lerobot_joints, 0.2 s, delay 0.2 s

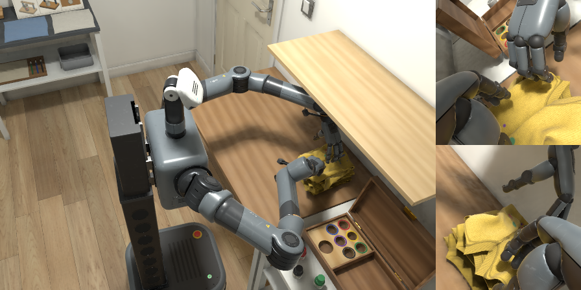R joints 60 70 -72 126 37 -44 58, 565 -70 92, 16 11 -98, 83 52 19, 31, tips 17 23 124, 26 71 125, 6 70 125, -15 71 121. L joints 85 36 -70 69 106 -68 -36, 659 9 130, -1 14 -99, -14 98 14, 96, tips 17 13 122, 29 -103 124, 6 -107 125, -18 -107 121. Torso joints 511. Base. Camera -102 -918 1300, 22 66 -72, 96 -28 3
{"right_j1.pos": 59.6, "right_j2.pos": 69.8, "right_j3.pos": -72.3, "right_j4.pos": 125.8, "right_j5.pos": 37.3, "right_j6.pos": -44.1, "right_j7.pos": 57.9, "right_grip.pos": 32, "right_thumb_x.pos": 17.1, "right_thumb_y.pos": 23.2, "right_thumb_z.pos": 123.6, "right_index_x.pos": 25.7, "right_index_y.pos": 70.7, "right_index_z.pos": 124.6, "right_middle_x.pos": 5.6, "right_middle_y.pos": 70.3, "right_middle_z.pos": 124.7, "right_ring_x.pos": -14.7, "right_ring_y.pos": 70.9, "right_ring_z.pos": 121.1, "left_j1.pos": 85.1, "left_j2.pos": 36.2, "left_j3.pos": -69.8, "left_j4.pos": 68.8, "left_j5.pos": 106.1, "left_j6.pos": -68.3, "left_j7.pos": -35.8, "left_grip.pos": 100, "left_thumb_x.pos": 16.5, "left_thumb_y.pos": 12.6, "left_thumb_z.pos": 122.0, "left_index_x.pos": 28.8, "left_index_y.pos": -103.3, "left_index_z.pos": 124.4, "left_middle_x.pos": 5.6, "left_middle_y.pos": -106.8, "left_middle_z.pos": 124.9, "left_ring_x.pos": -18.0, "left_ring_y.pos": -106.8, "left_ring_z.pos": 120.7, "t1.pos": 510.7, "forward.pos": 0.0, "left.pos": 0.0, "turn_left.pos": 0.0}

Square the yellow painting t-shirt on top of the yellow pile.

{"right_j1.pos": 59.0, "right_j2.pos": 68.8, "right_j3.pos": -72.5, "right_j4.pos": 124.9, "right_j5.pos": 36.3, "right_j6.pos": -44.0, "right_j7.pos": 58.0, "right_grip.pos": 32, "right_thumb_x.pos": 17.1, "right_thumb_y.pos": 22.8, "right_thumb_z.pos": 123.7, "right_index_x.pos": 25.7, "right_index_y.pos": 70.3, "right_index_z.pos": 124.6, "right_middle_x.pos": 5.6, "right_middle_y.pos": 69.9, "right_middle_z.pos": 124.3, "right_ring_x.pos": -15.2, "right_ring_y.pos": 70.8, "right_ring_z.pos": 121.2, "left_j1.pos": 85.1, "left_j2.pos": 36.2, "left_j3.pos": -69.8, "left_j4.pos": 68.7, "left_j5.pos": 106.1, "left_j6.pos": -68.4, "left_j7.pos": -35.9, "left_grip.pos": 100, "left_thumb_x.pos": 16.6, "left_thumb_y.pos": 12.7, "left_thumb_z.pos": 122.1, "left_index_x.pos": 29.3, "left_index_y.pos": -106.3, "left_index_z.pos": 123.2, "left_middle_x.pos": 5.6, "left_middle_y.pos": -106.2, "left_middle_z.pos": 124.8, "left_ring_x.pos": -18.2, "left_ring_y.pos": -106.9, "left_ring_z.pos": 120.7, "t1.pos": 510.7, "forward.pos": 0.2, "left.pos": 0.0, "turn_left.pos": 0.0}
